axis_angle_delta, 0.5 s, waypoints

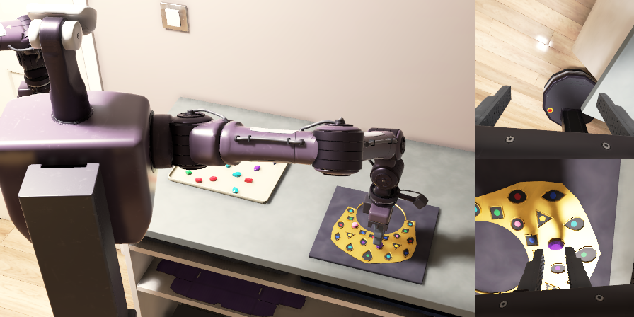R 177 -656 45, 0 0 -100, -94 34 0, 26. L 477 193 200, 0 0 -100, 0 -100 0, 110. Base. Camera -1090 -348 1320, 78 2 -63, 0 -100 -3

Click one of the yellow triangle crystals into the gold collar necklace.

right position: 13.3 12.3 1.3; rotation: -0.02 0.04 -1.00 1.9; gripper: 2.9
left position: 0.0 0.0 0.0; rotation: -0.73 -0.68 0.05 0.1
base: 0.0 0.0 0.0
